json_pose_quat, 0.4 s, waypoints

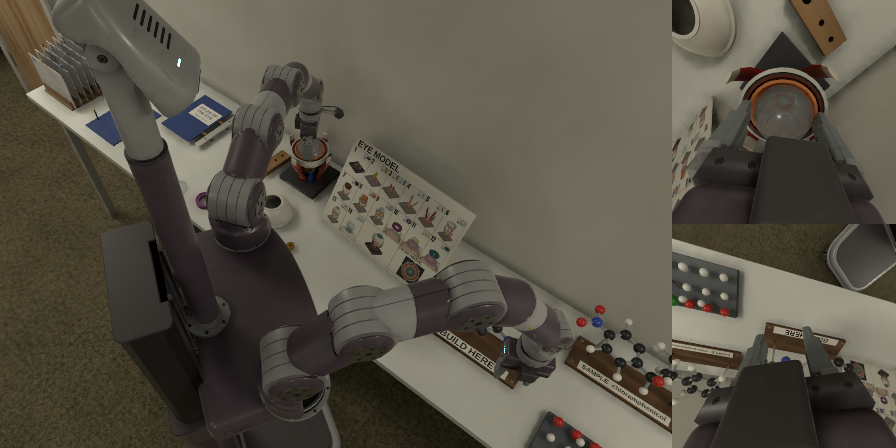R 522 -285 231, 1 0 -100, -82 57 0, 52. L 369 607 146, -1 -1 -100, 46 89 -1, 90. Base. Camera -13 -494 1275, 25 55 -80, 93 -36 4
{"right": {"position": [0.522, -0.285, 0.231], "rotation": [0.004, -0.461, 0.887, 0.000], "gripper": 0.052}, "left": {"position": [0.369, 0.607, 0.146], "rotation": [0.006, -0.238, -0.971, 0.006], "gripper": 0.090}, "base": [0.000, 0.000, 0.000]}

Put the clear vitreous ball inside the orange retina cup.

{"left": {"position": [0.368, 0.606, 0.162], "rotation": [0.006, -0.238, -0.971, 0.005]}}
